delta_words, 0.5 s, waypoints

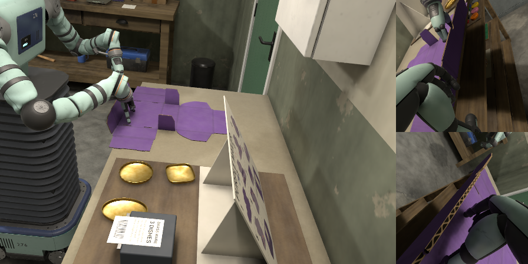R -204 646 1128, 24 97 0, 2 0 100, 59, tips 12 -10 103, 12 87 105, 5 37 62. L -305 615 1355, -1 100 1, -57 -1 82, 29, tips 13 -11 91, 13 -68 92, 5 -37 63. Base. Camera 657, 5 53 85, 99 -10 0

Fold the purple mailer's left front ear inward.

R left 1 down 12 tipaway 0 open 3t502499500i502504499m500499500 L down 1 tipaway 0 open 1t500500500i500500500m500500500 B500500500
